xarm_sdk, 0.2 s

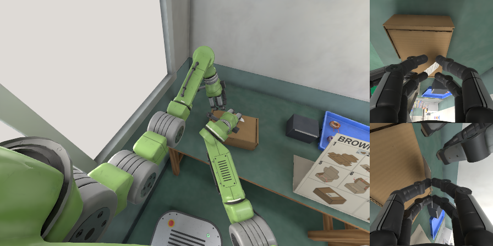R 591 -86 934, 80 -34 -50, 46 -19 87, 0, tips 18 -6 145, 18 6 146, -18 7 146, -18 -5 145. L 643 -14 945, 0 -42 -91, 100 -1 0, 13, tips 18 14 147, 18 -14 147, -18 -14 147, -18 14 146. Base. Camera 105 19 1494, 57 16 -81, 26 -96 0
right.set_servo_cartesian([591.2, -86.0, 934.4, 120.0, 0.1, 67.0])
right.set_gripper_position(0)
right.move_thumb(18.3, -5.5, 145.2)
right.move_index(18.4, 6.2, 146.2)
right.move_middle(-18.4, 6.6, 146.3)
right.move_ring(-18.4, -5.2, 145.4)
left.set_servo_cartesian([642.8, -13.6, 944.6, 180.0, 25.0, 89.3])
left.set_gripper_position(86)
left.move_thumb(18.3, 14.5, 146.6)
left.move_index(18.4, -14.2, 146.8)
left.move_middle(-18.4, -14.1, 146.6)
left.move_ring(-18.4, 14.5, 146.2)
base.move(0.0, 0.0, 0.0)

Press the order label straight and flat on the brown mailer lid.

right.set_servo_cartesian([591.3, -86.6, 934.4, 120.0, 0.0, 67.1])
right.move_thumb(18.3, 0.3, 142.2)
right.move_index(18.4, -6.7, 139.6)
right.move_middle(-18.4, -6.5, 140.2)
right.move_ring(-18.4, 4.0, 141.5)
left.set_servo_cartesian([642.8, -13.6, 944.6, 180.0, 24.9, 89.3])
left.set_gripper_position(87)
left.move_thumb(18.3, 13.7, 145.9)
left.move_index(18.4, -14.6, 146.9)
left.move_middle(-18.4, -14.4, 146.7)
left.move_ring(-18.4, 14.8, 146.3)
